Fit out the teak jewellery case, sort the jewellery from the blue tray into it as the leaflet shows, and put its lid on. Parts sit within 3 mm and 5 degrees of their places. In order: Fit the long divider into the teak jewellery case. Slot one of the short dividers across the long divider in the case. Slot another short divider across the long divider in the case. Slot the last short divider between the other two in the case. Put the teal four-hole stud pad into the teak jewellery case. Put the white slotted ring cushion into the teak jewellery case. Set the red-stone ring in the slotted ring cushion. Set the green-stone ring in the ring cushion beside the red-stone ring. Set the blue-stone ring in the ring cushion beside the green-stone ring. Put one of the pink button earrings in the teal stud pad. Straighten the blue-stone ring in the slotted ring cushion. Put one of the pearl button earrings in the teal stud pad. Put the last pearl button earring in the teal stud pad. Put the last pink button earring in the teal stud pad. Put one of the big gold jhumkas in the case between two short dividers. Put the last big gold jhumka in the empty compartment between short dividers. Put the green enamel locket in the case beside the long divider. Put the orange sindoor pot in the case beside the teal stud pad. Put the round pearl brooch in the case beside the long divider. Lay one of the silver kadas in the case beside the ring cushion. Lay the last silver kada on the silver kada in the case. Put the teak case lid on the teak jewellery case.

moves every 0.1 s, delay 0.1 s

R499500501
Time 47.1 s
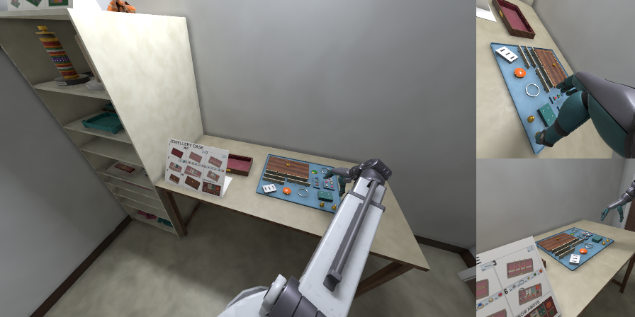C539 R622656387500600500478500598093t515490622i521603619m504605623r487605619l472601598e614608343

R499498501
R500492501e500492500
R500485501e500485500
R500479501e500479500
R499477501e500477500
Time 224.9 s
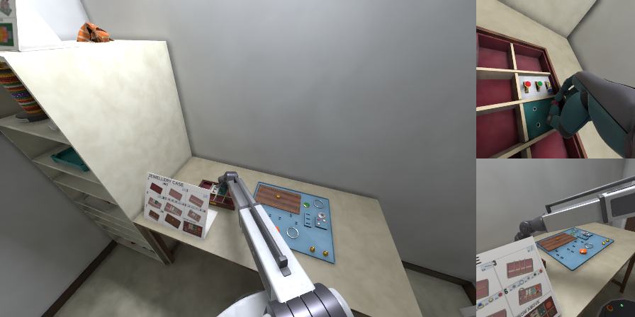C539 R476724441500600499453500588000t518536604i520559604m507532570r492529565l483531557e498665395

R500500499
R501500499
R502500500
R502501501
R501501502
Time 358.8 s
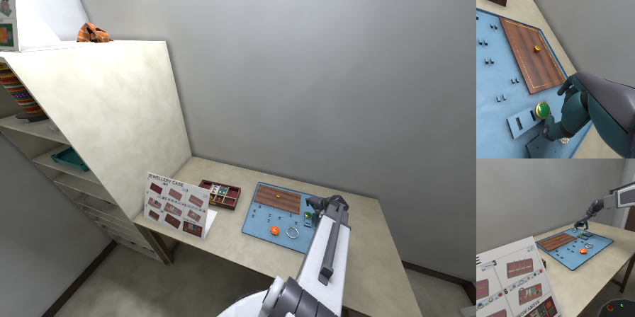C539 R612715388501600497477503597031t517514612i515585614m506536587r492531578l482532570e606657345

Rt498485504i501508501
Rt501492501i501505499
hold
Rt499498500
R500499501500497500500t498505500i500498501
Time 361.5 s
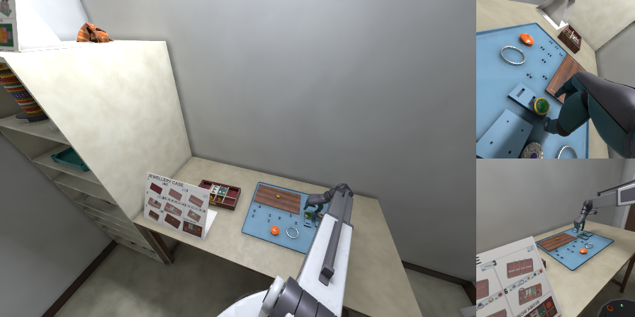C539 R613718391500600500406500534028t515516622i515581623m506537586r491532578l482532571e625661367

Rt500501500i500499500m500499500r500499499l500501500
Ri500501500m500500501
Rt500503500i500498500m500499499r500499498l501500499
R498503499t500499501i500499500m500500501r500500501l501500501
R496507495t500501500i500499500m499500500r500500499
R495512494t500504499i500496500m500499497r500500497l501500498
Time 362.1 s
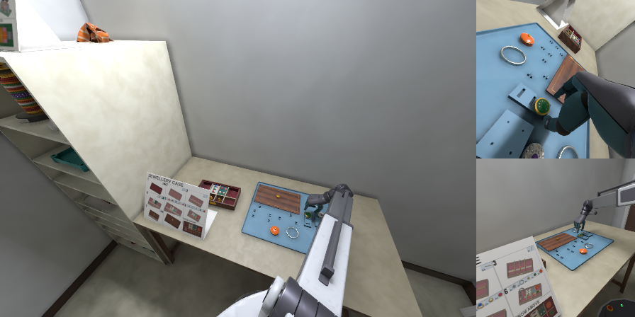C539 R613719390500600500406500534023t515519622i515578623m506536586r491531577l482532569e625661366

R496516496t500498500i499501500m500501501r500501500l500500501
R498515498t500501500i500501500m500500501r500500501
R499511500t500499501i499500500m500501503
R499506501t500498500i500501500
Rt500497500
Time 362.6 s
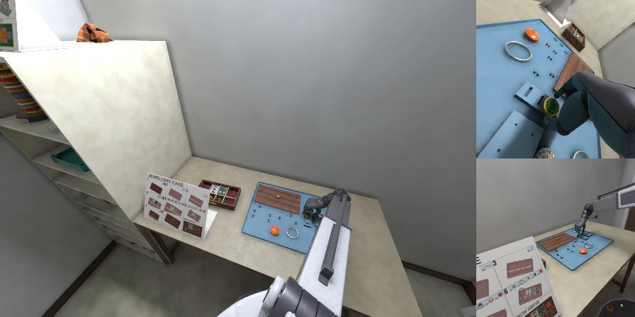C539 R612726388500600500406500534023t515519622i515578623m506536586r492531578l482532570e624667365

Ri500501500
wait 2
Rt500502500i500504500
Rt500505500i500501500
hold
Rt500504500
Rt500503500
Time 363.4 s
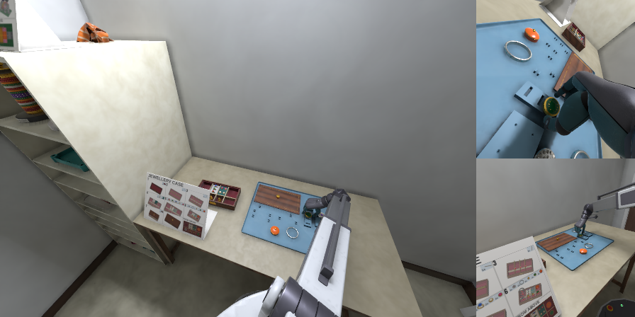C539 R612726388500600500406500534023t515520622i515580623m506536587r492531579l482532570e623667365

Rt500503500
Ri500505500
Rt500503500
Rt500503500
Rt500503500
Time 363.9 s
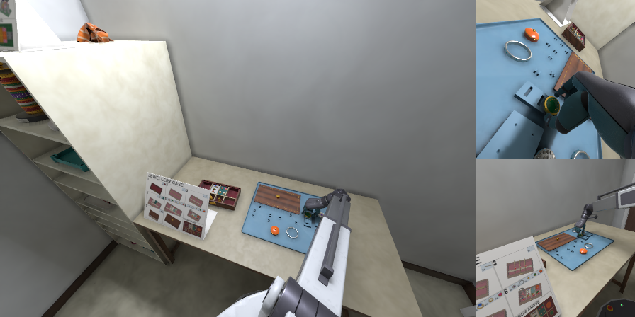C539 R612726388500600500406500534021t515524622i515583623m506536587r492531579l482532570e623667365

Rt500503500
Rt500503500
Rt500503500
Rt500503500
Rt500503500
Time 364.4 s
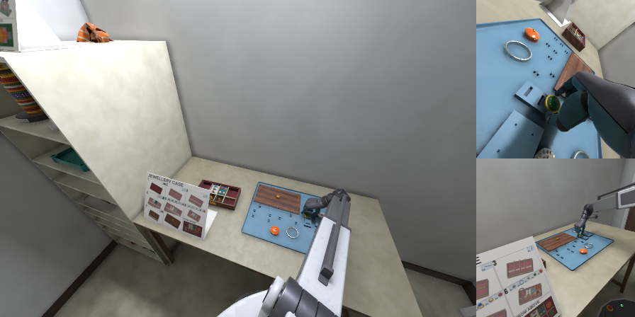C539 R612726388500600500406500534017t515528622i515584623m506536587r492531579l482532570e623667365

Rt500499500
Rt500503498i500495500m500500499r500500498l501500499
Rt500508497i500490500m500498496r500499496l501500497
Rt501511496i501488500l502499496
Rt501512497i501490500m500498496r500499496l502499496
Rt501513497m500498496r500499496l502500496
Ri500491500m500498496r500499496l501499496
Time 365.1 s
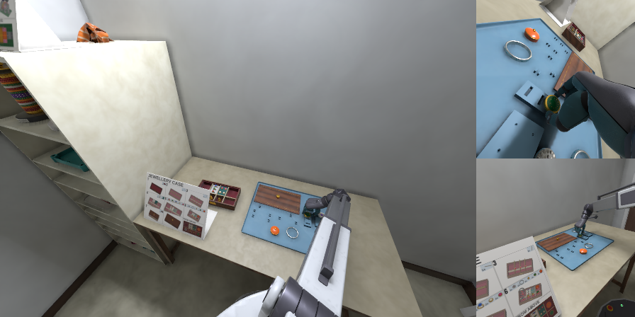C539 R612726388500600500406500534013t515529622i516579623m506534583r492530575l483531567e623667365

Rm500499496r500499496l501499496
Rm500499496r500499496l501499496
Rt501512496m500499496r500499496
Rm500499496r500499496l500500498
R499497501m501499496r500499496l500501498
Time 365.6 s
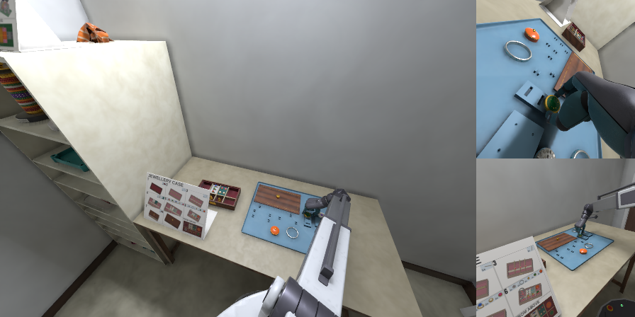C539 R612726388500600500406500534012t515529622i515579623m506532577r492529569l484530560e623667365

R499491501
R497480501m500500497r500500496l500501499
R492472502499499499500
R477470504499497499500
R462475508500495499500m500501498r500501497l501500500
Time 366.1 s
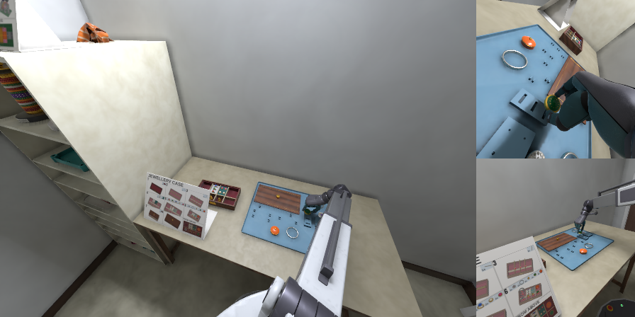C539 R609717389501600500406501533011t515530622i515580623m507532572r492528565l483531557e622660365

R451486510500493499500
R446496511499492499500
R445500511499492499500
R446500511500492500500
R446500511500492500500
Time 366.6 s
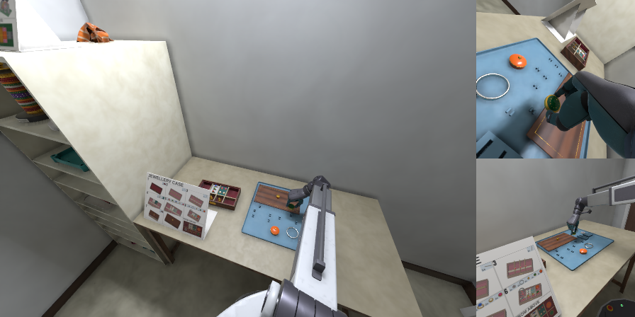C539 R585712394503600499402504521011t515530622i515580623m507533570r492529564l483531557e599654371

R445500511500492500500
R445500511500492499500
R446500511500492499500
R445500511500492500500
R445500511500493500500
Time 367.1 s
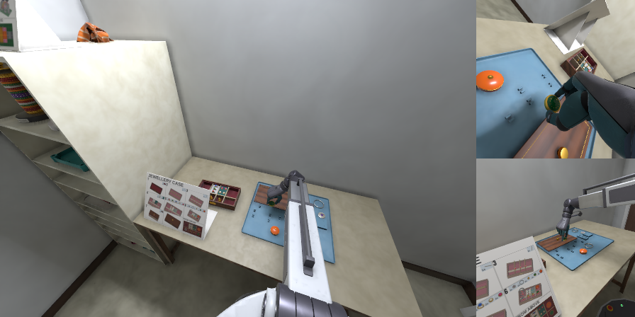C539 R553711400506600499400506504011t515530622i515580623m507533570r492529564l483531557e574653379

R446500511500493500500
R446500511501492500500
R446500511501492499500
R446500511500492499500
R446500511500492500500
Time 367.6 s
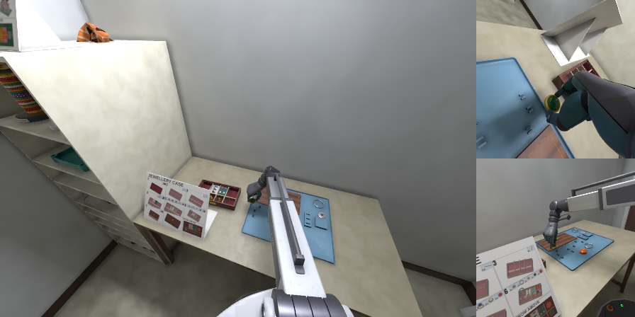C539 R524711406509600501401509490011t515530622i515580623m507533570r492529564l483531557e548653387

R446500511500492500500
R446500511501493500500
R449502511501493500500
R458507509500494500500
R470511506500495500500
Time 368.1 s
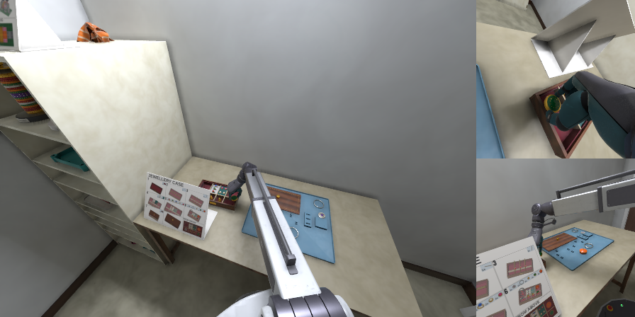C539 R498712411510599502403510477011t515530622i515580623m507533570r492529564l483531557e522653396

R482510504t500510497i501489500m500500499
R492507502
R498503501
R500501501
hold
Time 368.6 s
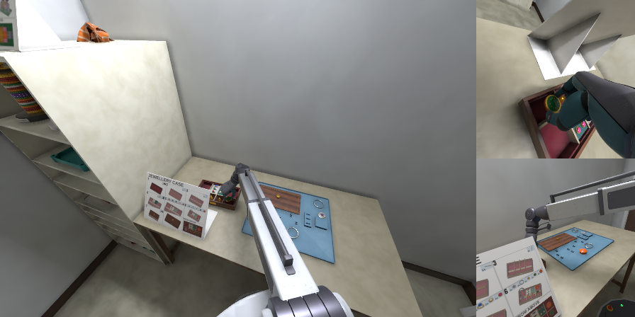C539 R489716413510599503404510473011t515530622i515579623m507533570r492529564l483531557e513656399

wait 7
R501500500
hold
hold
R501500501
R501504501
R501509501
R500514501
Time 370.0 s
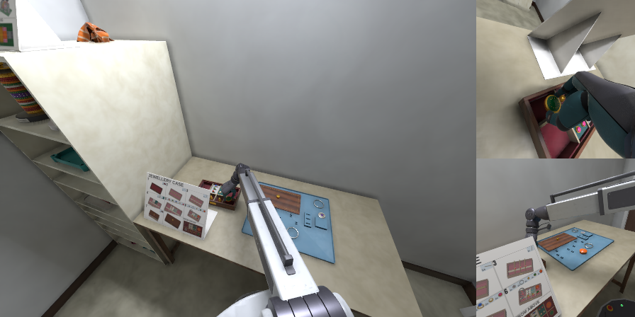C539 R489717413510599503404510473011t515530622i515579623m507532570r492529564l483531557e513657399

R500518501
R501519501
R501516501
R500511500
R500506500t502511497i501491500
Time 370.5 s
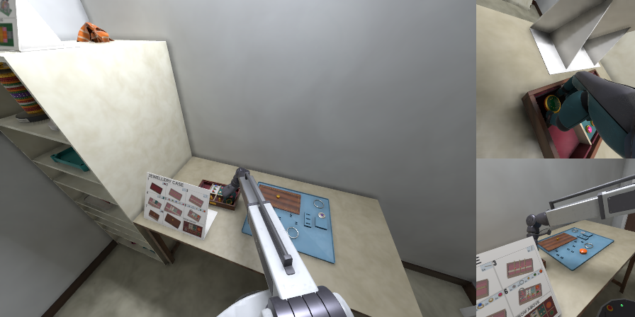C539 R489725414510599503404510473011t515530622i515579623m507532570r492529564l483531557e513665400

hold
R501501500
hold
hold
Rt501509498i500493500
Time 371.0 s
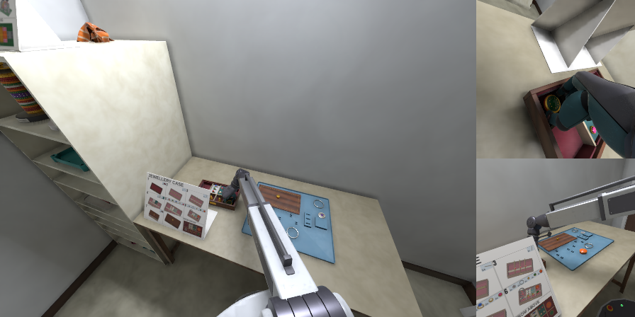C539 R489727413510599503404510473011t515530622i516579623m507532570r492529564l483531557e513666400

Rt500503499i500498500r500500499
Rt500499500i500501500r500500501l501500500
Rr499500500l499500500
Rr500500499l499500500
Ri500499500r500500499l500500501
Rl501500500
Ri500498500
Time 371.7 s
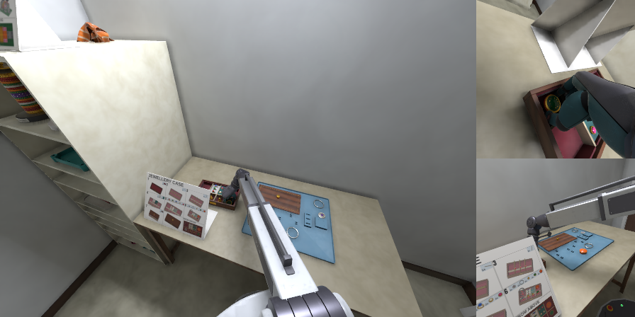C539 R489727413510599503404510473013t515529622i516582623m507533570r493529564l483531557e513666400

hold
hold
Ri500498500
Ri500497500
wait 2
R501491501t500499500i501499500
R501481501t500495500i501503500
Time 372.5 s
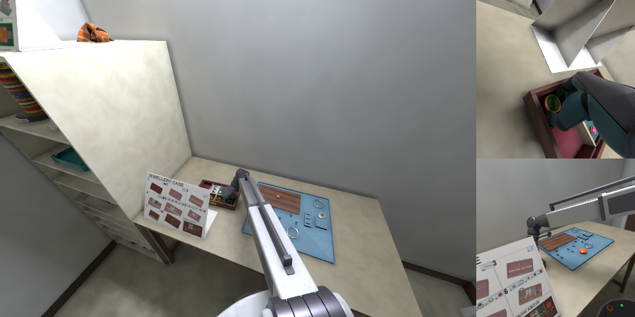C539 R489727413510599503404510473013t515529622i515581623m507532570r493529564l483531556e513666400

R503469498t500487500i500510499m500501508r499500503l500500502
R508464494t500484499i500512498m500501511r499501510l500500508
R523471485t500486500i499508499m499503512l500500509
R539484476499501502500m499503509r500501506l499501509
R546494471i499499500m500502506r500501503
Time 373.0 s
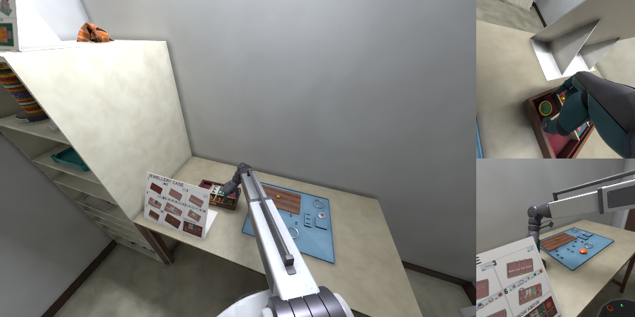C539 R494713410510599503404510473034t515513622i516591622m507534580r492529572l483531563e517653396

R548499469499501502500t500499500i500498500m500501504r500501503l500501505
R548501469499501502500i500497501
R548501469499502502500r499501502
R548501469i500497501m500501501l500501502
R547501470498501501500
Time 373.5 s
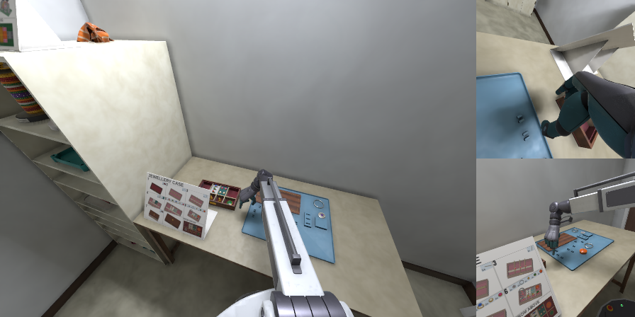C539 R518711393505600502403505476038t515510622i515589622m506536586r492531577l482531569e541652379

R548501470498501502500i500497500
R548501469i500497500
R548502469499501501500
R546505471499501501500
R536513477498501501500
